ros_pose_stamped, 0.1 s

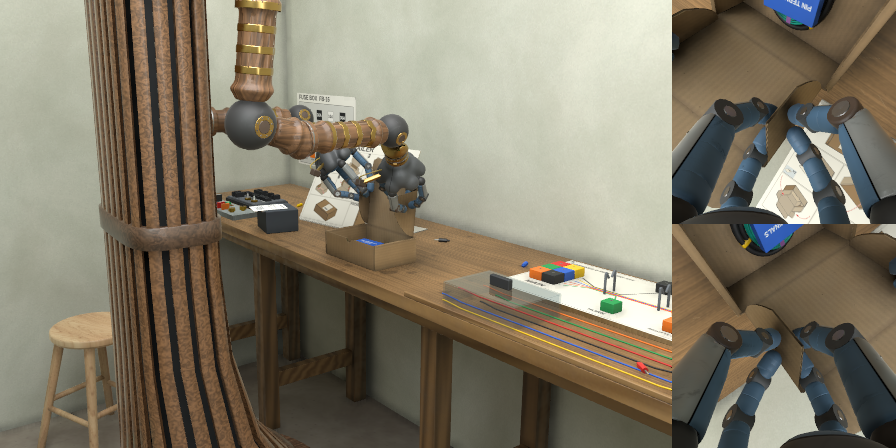R 566 -41 172, 48 43 -77, 71 32 63, 19, tips 0 -18 178, 19 1 178, 2 20 178, -17 0 177. L 550 148 172, 54 -35 -76, -76 20 -63, 21, tips 0 19 178, 19 0 178, 3 -22 179, -18 0 178. Base. Camera -645 -1663 594, 51 83 -23, 85 -52 -1
right_pose: {position: {x: 0.5658, y: -0.0410, z: 0.1716}, orientation: {x: 0.481, y: 0.807, z: 0.327, w: 0.100}}
right_gripper: {position: 0.0186}
right_thumb: {thumb_x: 0.0000, thumb_y: -0.0184, thumb_z: 0.1785}
right_index: {index_x: 0.0187, index_y: 0.0007, index_z: 0.1781}
right_middle: {middle_x: 0.0023, middle_y: 0.0198, middle_z: 0.1781}
right_ring: {ring_x: -0.0174, ring_y: -0.0001, ring_z: 0.1773}
left_pose: {position: {x: 0.5502, y: 0.1482, z: 0.1719}, orientation: {x: -0.548, y: 0.763, z: -0.318, w: 0.127}}
left_gripper: {position: 0.0212}
left_thumb: {thumb_x: 0.0000, thumb_y: 0.0192, thumb_z: 0.1781}
left_index: {index_x: 0.0186, index_y: -0.0003, index_z: 0.1784}
left_middle: {middle_x: 0.0026, middle_y: -0.0216, middle_z: 0.1790}
left_ring: {ring_x: -0.0182, ring_y: -0.0001, ring_z: 0.1781}
base: {forward: 0.0000, left: 0.0000, turn_left: 0.000}

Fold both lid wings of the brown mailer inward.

right_pose: {position: {x: 0.5655, y: -0.0329, z: 0.1709}, orientation: {x: 0.559, y: 0.754, z: 0.336, w: 0.077}}
right_gripper: {position: 0.0182}
right_thumb: {thumb_x: 0.0000, thumb_y: -0.0185, thumb_z: 0.1775}
right_index: {index_x: 0.0188, index_y: 0.0002, index_z: 0.1772}
right_middle: {middle_x: -0.0001, middle_y: 0.0198, middle_z: 0.1783}
right_ring: {ring_x: -0.0183, ring_y: -0.0001, ring_z: 0.1774}
left_pose: {position: {x: 0.5517, y: 0.1410, z: 0.1712}, orientation: {x: -0.620, y: 0.702, z: -0.332, w: 0.107}}
left_gripper: {position: 0.0200}
left_thumb: {thumb_x: 0.0000, thumb_y: 0.0189, thumb_z: 0.1781}
left_index: {index_x: 0.0190, index_y: -0.0001, index_z: 0.1785}
left_middle: {middle_x: 0.0001, middle_y: -0.0201, middle_z: 0.1780}
left_ring: {ring_x: -0.0181, ring_y: -0.0001, ring_z: 0.1780}
base: {forward: 0.0000, left: -0.0001, turn_left: 0.000}
